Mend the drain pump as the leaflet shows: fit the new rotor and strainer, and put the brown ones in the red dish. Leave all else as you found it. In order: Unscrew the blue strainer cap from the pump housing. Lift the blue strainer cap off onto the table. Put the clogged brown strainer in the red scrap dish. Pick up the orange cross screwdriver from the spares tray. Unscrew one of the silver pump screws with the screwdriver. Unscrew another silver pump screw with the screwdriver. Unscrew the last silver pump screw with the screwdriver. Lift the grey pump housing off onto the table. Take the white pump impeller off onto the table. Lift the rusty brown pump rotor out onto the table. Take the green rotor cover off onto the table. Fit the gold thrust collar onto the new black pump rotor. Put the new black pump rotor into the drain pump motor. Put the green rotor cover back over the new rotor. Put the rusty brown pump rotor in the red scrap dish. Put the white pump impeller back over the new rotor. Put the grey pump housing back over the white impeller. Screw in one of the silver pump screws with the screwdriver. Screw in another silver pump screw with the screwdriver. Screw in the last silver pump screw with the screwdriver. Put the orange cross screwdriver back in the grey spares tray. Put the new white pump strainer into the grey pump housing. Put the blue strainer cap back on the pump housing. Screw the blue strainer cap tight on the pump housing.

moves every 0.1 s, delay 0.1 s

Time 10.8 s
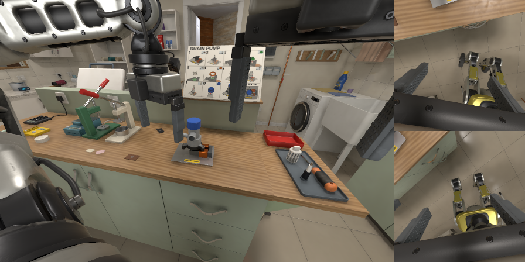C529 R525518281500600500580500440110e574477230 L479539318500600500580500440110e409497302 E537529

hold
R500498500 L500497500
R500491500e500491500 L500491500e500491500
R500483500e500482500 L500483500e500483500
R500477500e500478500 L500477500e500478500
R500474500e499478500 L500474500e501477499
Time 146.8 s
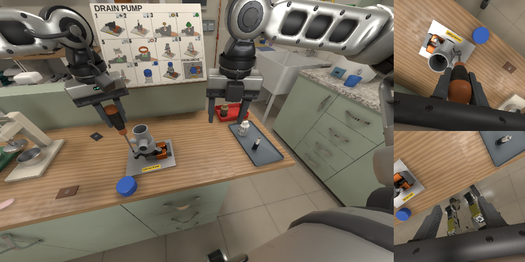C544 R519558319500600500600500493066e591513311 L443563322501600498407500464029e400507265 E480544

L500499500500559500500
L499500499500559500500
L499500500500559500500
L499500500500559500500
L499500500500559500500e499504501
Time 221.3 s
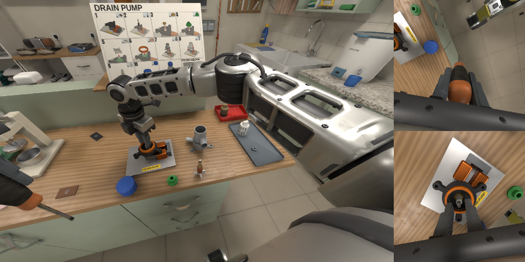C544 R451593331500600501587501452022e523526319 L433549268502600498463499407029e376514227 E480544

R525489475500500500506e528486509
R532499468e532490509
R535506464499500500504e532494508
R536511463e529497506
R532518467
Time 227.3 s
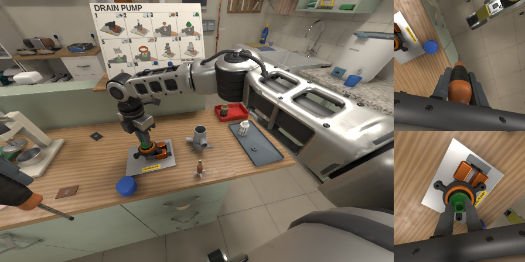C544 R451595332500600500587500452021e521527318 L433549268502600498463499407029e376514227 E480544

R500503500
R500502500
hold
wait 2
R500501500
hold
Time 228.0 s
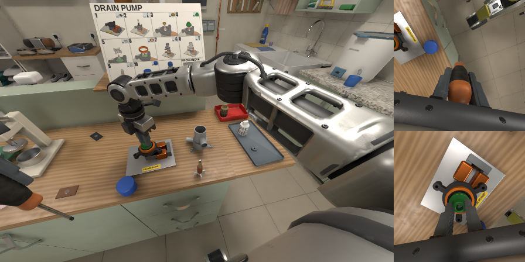C544 R451596332500600500588500452021e521528318 L433549268502600498463499407029e376514227 E480544

R500502500
R500502500
R501502500
R501502500
R500503500
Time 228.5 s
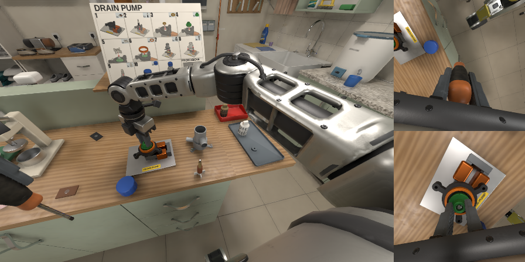C544 R451597332500600500587500452021e521528318 L433549268502600498463499407029e376514227 E480544

R500504500
R500504500
R500504500
hold
hold
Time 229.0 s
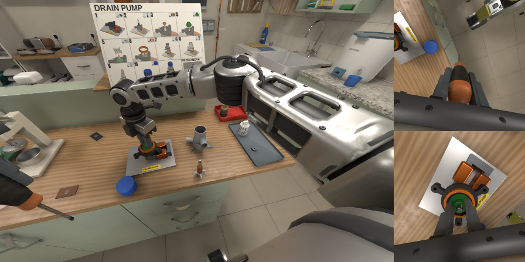C544 R451599332500600500588500452021e521529318 L433549268502600498463499407029e376514227 E480544

hold
R500500500500500500510
R500500500500500500509
hold
hold
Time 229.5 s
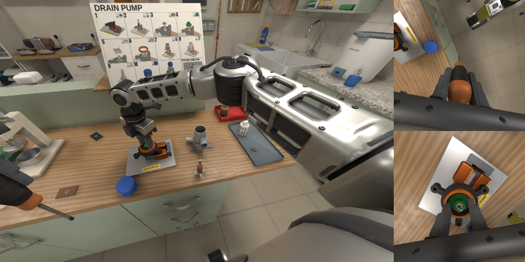C544 R451599332500600500588500452030e521529318 L433549268502600498463499407029e376514227 E480544

R500494500
R500483500
R503474499
R509469497499501501500
R521474493495505505500
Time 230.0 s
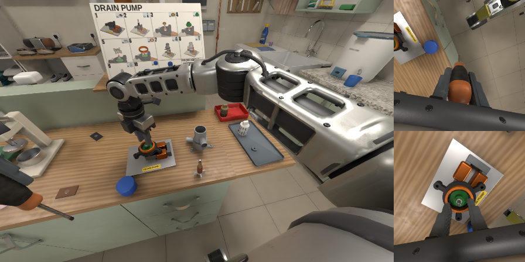C544 R453589331499600500587501451030e524524319 L433549268502600498463499407029e376514227 E480544

R536485489491511509500e556490515
R546493486489514511500e571497513
R550497484488515512500
R550498483488515512500
R549498484488514512500
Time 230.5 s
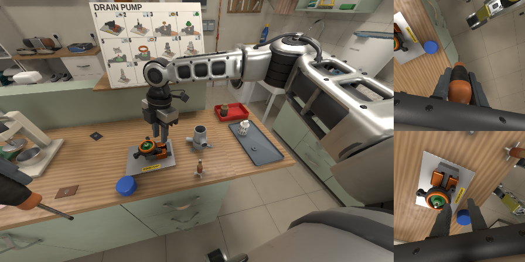C544 R474584325479597485574506433030e561524324 L433549268502600498463499407029e376514227 E480544

R549500484488514512497
R549503485487515513497
R546510486487515513500e565514467
R540518488488514512500e555514464
R531520490491511509500
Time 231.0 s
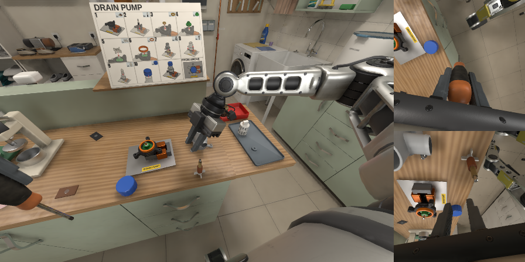C544 R499587317451584475551504414027e598532309 L433549268502600498463499407029e376514227 E480544

R521517494494508506500
R512510497496504504500
hold
R501501500
hold
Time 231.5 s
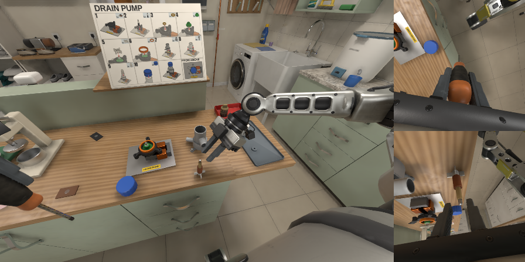C544 R508593315442577473542500409027e605535302 L433549268502600498463499407029e376514227 E480544

hold
R496507498
R492513496
R490517495
R490517495500501500500
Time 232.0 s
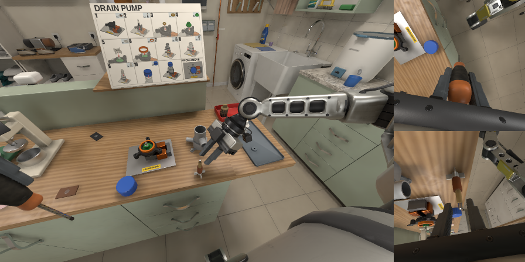C544 R505598313442577473543500409027e603537304 L433549268502600498463499407029e376514227 E480544

R492514496
R494509497
R497505498
hold
hold
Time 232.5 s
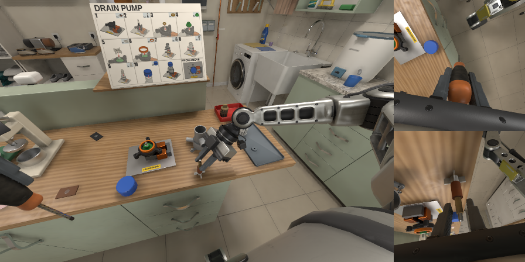C544 R502602312442577473542500409027e600539306 L433549268502600498463499407029e376514227 E480544

R500499500500500500473
hold
hold
hold
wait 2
R500494500
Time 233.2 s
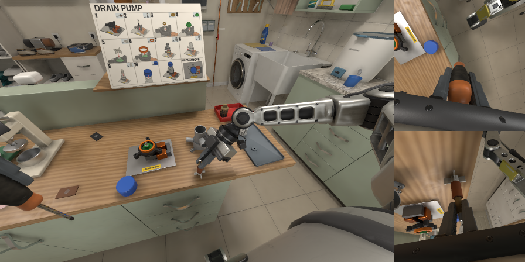C544 R502602312442577473542500409011e600539306 L433549268502600498463499407029e376514227 E480544

R500487500
R500477500
R500468501
R504462507501499499500
R509461515503497497500
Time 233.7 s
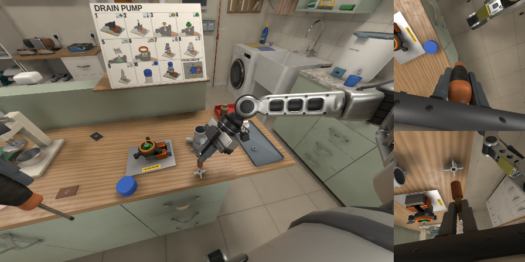C544 R503588313442577474542501409011e602534305 L433549268502600498463499407029e376514227 E480544

R517473529508493491500e496484505
R524486541515488486500e489482509
R528495549518486483500
R531499553518486482500
R532500555518486482500
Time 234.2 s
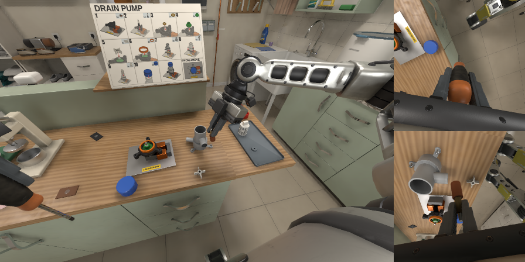C544 R516580335468594487561510421011e598527309 L433549268502600498463499407029e376514227 E480544

R533501556519485482500
R533500556519485482500
R532500555519486482500
R532502555519486481500e491493505
R532504555519486482500e491494505
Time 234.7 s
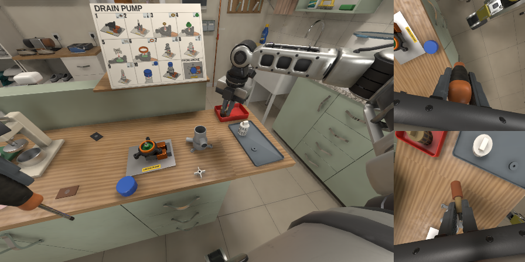C544 R533580365500599516583509445011e591524313 L433549268502600498463499407029e376514227 E480544

R530507552516488485500
R528510548511491489500
R527514545507494493500
R525517544506496495500
R525520543505497496500
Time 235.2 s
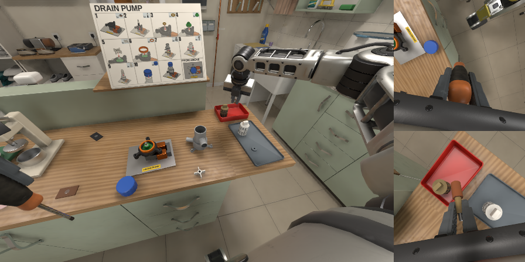C544 R549587393514592536591502459011e586526316 L433549268502600498463499407029e376514227 E480544

R523522541504497496500
R519527533504497497500
R514532523503498498500e484515507
R508535513e486516505
R503534505e490516503
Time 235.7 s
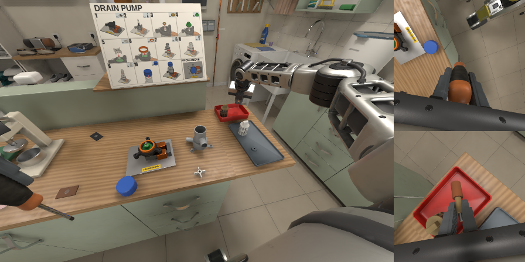C544 R557600406516590540592500462011e577534320 L433549268502600498463499407029e376514227 E480544

R500527501501499499500
R500518500
R500512500
R500510499
R500505500
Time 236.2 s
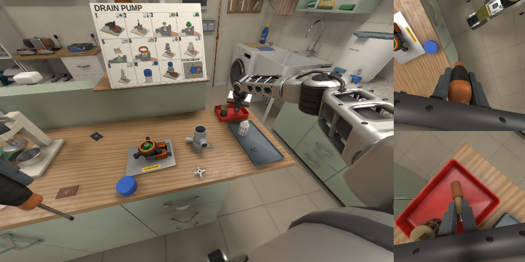C544 R557610406517590540593500462011e575539321 L433549268502600498463499407029e376514227 E480544

R500501500500500500513
hold
hold
hold
R500500500
hold
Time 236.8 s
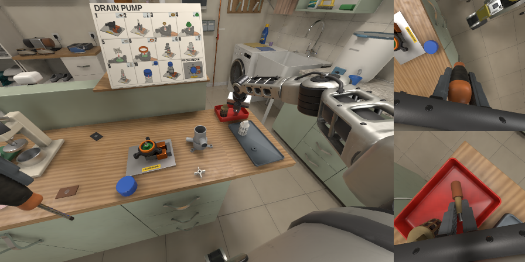C544 R557611406517590540593500462024e575539321 L433549268502600498463499407029e376514227 E480544

hold
hold
R500488500
R500475500
R500462500
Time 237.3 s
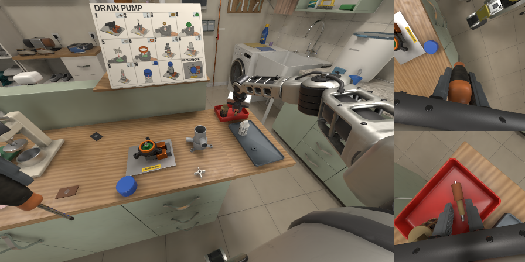C544 R557607406517590540593500462024e576537320 L433549268502600498463499407029e376514227 E480544

R499455498
R494454490499501501500e512476495
R488460478497501502504e514475494
R478476462493502503500
R470491448490503504503
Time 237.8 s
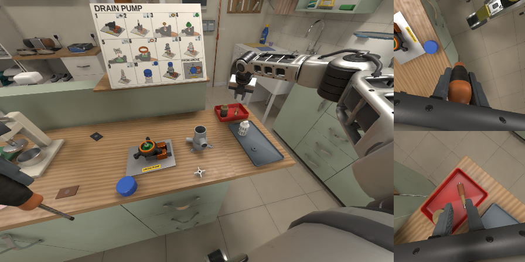C544 R553585400515591538592501461028e584525318 L433549268502600498463499407029e376514227 E480544

R466499441490503504500
R466501440490503505503
R465502439489503505500
R465502439489503505503e503496498
R465504439489503505500
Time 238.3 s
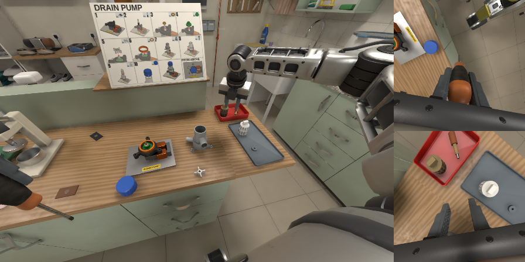C544 R533584364508598518590501456037e589523315 L433549268502600498463499407029e376514227 E480544

R466506440489503505500
R468510444491502504500
R469512449494501503500
R471514451495501502500e487503507
R472516453496501502500e484502508
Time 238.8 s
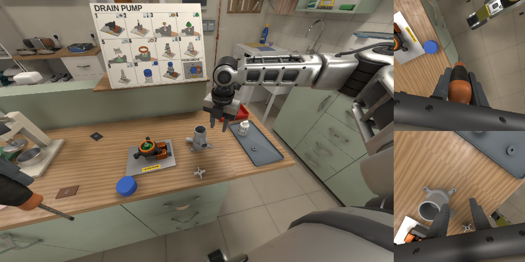C544 R517588338502600506588501453037e585525317 L433549268502600498463499407029e376514227 E480544

R473518454497501501500
R475520456497501501500
R479526463
R484531472498500501500
R491528484
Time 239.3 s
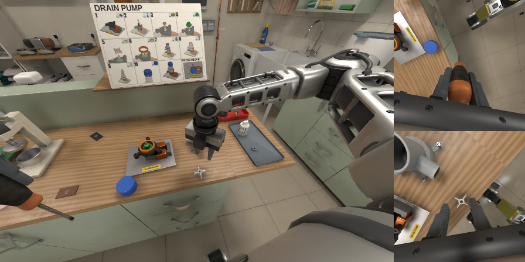C544 R505600315501600501588500452037e573531322 L433549268502600498463499407029e376514227 E480544

R497521494499500501500
R499512499
hold
R500500501
hold
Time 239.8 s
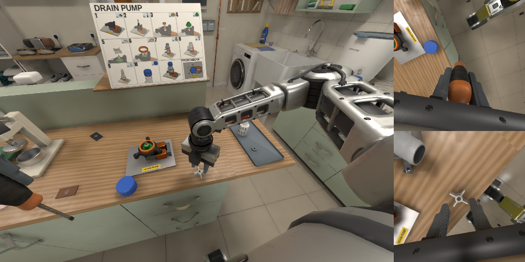C544 R503608312500600500588500452037e572534322 L433549268502600498463499407029e376514227 E480544

hold
hold
R500507500
R500515500
R500517500
R500515500
